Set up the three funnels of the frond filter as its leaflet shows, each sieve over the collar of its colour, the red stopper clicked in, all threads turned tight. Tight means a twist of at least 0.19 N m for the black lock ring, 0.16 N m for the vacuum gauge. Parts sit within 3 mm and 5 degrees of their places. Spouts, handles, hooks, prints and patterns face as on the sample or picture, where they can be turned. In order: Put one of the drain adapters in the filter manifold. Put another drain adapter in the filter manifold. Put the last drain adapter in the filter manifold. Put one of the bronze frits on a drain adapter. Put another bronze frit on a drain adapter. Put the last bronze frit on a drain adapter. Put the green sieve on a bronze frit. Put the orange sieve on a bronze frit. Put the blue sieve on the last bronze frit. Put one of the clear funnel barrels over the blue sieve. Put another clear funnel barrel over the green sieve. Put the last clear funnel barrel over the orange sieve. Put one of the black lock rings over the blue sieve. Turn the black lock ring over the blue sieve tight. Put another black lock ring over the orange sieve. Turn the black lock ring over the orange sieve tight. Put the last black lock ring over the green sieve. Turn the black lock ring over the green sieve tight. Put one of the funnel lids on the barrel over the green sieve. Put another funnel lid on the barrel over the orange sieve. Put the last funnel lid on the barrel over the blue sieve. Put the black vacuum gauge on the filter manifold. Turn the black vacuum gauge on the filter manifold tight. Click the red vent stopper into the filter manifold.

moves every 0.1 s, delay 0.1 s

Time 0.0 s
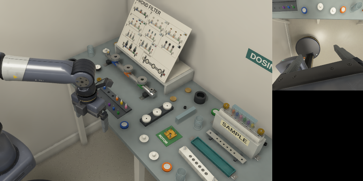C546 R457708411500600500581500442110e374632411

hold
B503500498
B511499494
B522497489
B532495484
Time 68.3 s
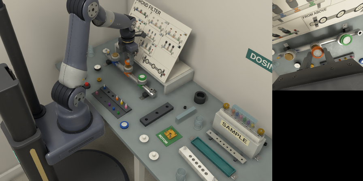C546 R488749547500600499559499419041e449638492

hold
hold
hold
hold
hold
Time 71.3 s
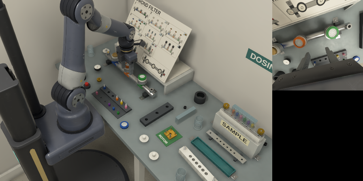C546 R486750523500600500560500420054e442633477

R497501437
R497502437
R498504437
R498507437
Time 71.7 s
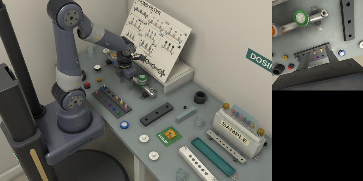C546 R485750496500600501560500420054e434630465

R498512438
R498518441
R498526451
R499532464
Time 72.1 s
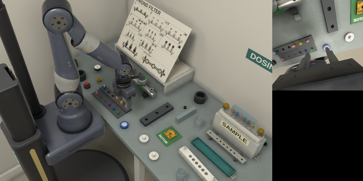C546 R483756473500600501560500420054e433630462

R500528479
R501520491
R500510498
R500504500500500500500
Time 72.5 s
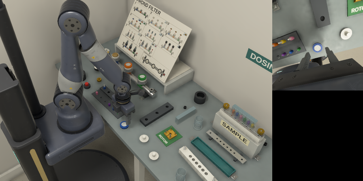C546 R483767462500600500560500420054e447632461

hold
hold
hold
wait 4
R500507501
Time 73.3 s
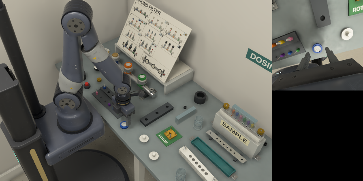C546 R483768462500600500560500420054e448632461

R500514501
R500517501
R499517500
R499513500
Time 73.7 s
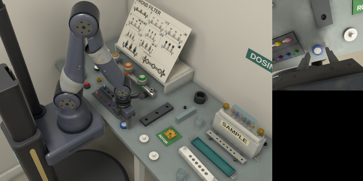C546 R483774463500600500560500420054e458636462

R500507500
R500503500
hold
hold
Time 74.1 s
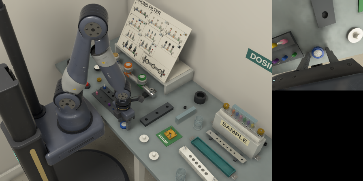C546 R483777463500600500560500420054e461637462

R500500500500500500484
hold
hold
hold
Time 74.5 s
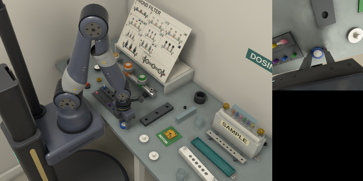C546 R483777463500600500560500420041e462637462

R500498500
R500493500
R500485500
R499472502
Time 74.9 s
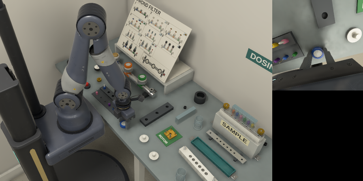C546 R483775463500600500560500420041e460636462

R499460507
R498454517
R497454527
R495461539
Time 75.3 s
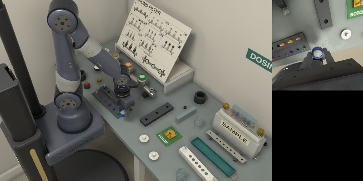C546 R482757468501600500560500420041e437630462

R494471547
R494482553
R493489558
R493496560
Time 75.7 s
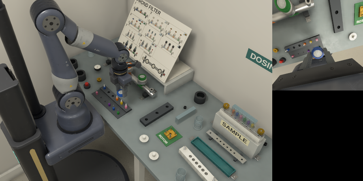C546 R479745492501600500560499420041e426630461

R492499560
R492501560
R492502560
R493502559
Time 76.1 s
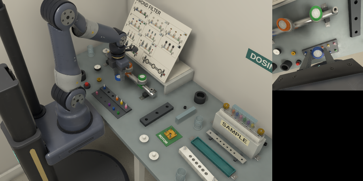C546 R476745515500600499560499420041e433630467

R492501560
R492502560
R492502560
R492503559
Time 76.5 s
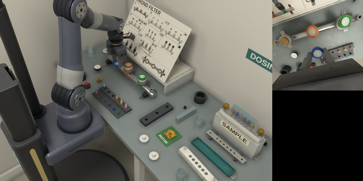C546 R473745544500600500560500420041e441634486

R492504559
R493506553
R494507545
R496508532
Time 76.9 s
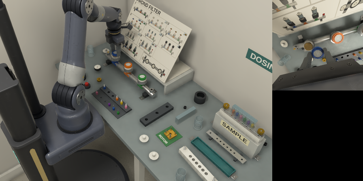C546 R470747565500600500560500420041e443640499

R498507517
R500504506
R500501501
hold
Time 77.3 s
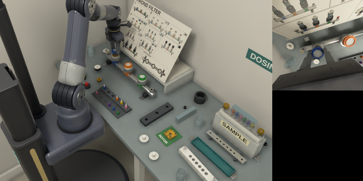C546 R470749572500600500560500420041e444644506

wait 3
R500499498
hold
R500499498
hold
hold
R499505499
R499511499
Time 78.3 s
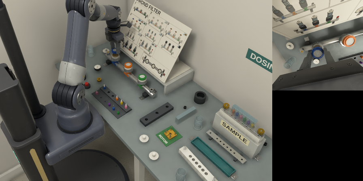C546 R470750572500600500560500420041e444644507

R499512499
R500510499
R500507498
R500504498
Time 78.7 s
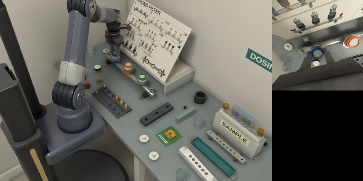C546 R469754572500600500560500420041e445645508

R500501499
hold
hold
hold
R500499499500500499510
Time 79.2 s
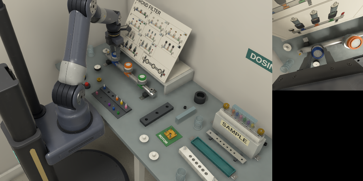C546 R469756572500600500560500420041e445646509

hold
hold
hold
R500496499
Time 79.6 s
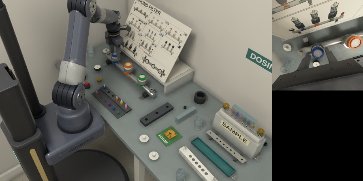C546 R469756572501600500560500420051e445646509

R500489499
R493486504500498500500
R480488513500494500500
R467493522500489500500
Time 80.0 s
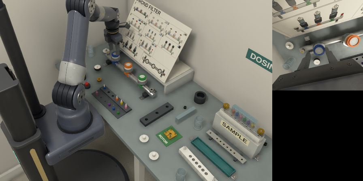C546 R467751573501600500562499421051e444645508

R458499529500484500500
R454505533500482501500
R452508534500480501500
R453510532500479500500
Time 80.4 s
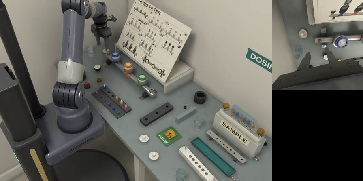C546 R446753589500600499582499442051e435650518

R459510528501480500500
R469511521501483501500
R480511513500486501500
R491508506500491500500
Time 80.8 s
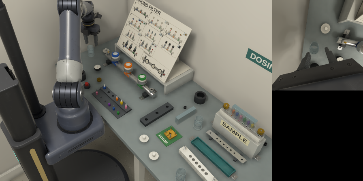C546 R432757598500600500593500463051e430656524

R497503501501496500500
hold
hold
hold
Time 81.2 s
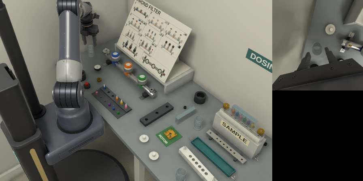C546 R431758600500600500595500469051e428657526

R500507499
R499514499
R499518499
R499518499
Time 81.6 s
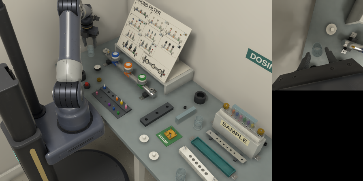C546 R431764600500600500595500469051e428660528

R500514499
R500508499
R500503499
hold
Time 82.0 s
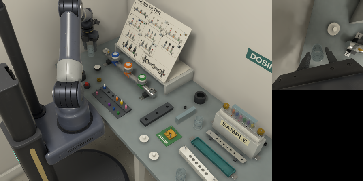C546 R430768600500600500595500468051e428661530

hold
hold
R500499499500500500484
hold
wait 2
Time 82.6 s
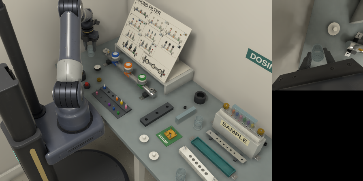C546 R430768600500600500595500468038e428661530

R501496499
R501490499
R503479497500503500500
R507467494500507500500
